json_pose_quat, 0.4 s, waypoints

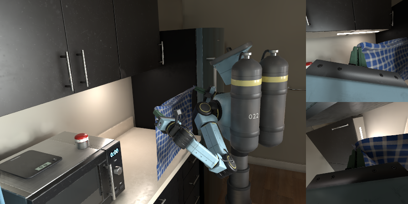R 348 104 1312, 63 68 36, 24 27 -93, 3. L -83 539 1326, 91 24 32, 35 -87 -34, 2. Camera -1141 861 1678, 93 -27 -26, -30 -95 -7
{"right": {"position": [0.348, 0.104, 1.312], "rotation": [0.770, -0.525, 0.209, -0.296], "gripper": 0.003}, "left": {"position": [-0.083, 0.539, 1.326], "rotation": [0.251, -0.582, 0.031, -0.773], "gripper": 0.002}}

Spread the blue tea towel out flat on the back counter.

{"right": {"position": [0.328, 0.085, 1.267], "rotation": [0.765, -0.524, 0.193, -0.322], "gripper": 0.002}, "left": {"position": [-0.104, 0.516, 1.282], "rotation": [0.341, -0.611, 0.031, -0.714], "gripper": 0.003}}
